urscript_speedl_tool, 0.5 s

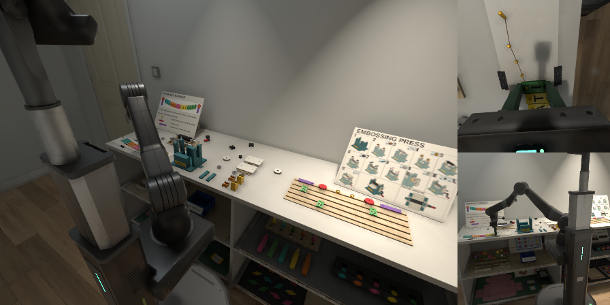R -490 637 1161, 0 100 0, -52 0 -86, 45. Base. Camera 654, 1 49 87, 100 -1 0

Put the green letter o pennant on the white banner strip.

speedl(in_tool([0.000, -0.001, -0.018, 0.00, 0.00, 0.00]), a=5)
rq_move(123)
set_base([0.000, 0.000, 0.000])
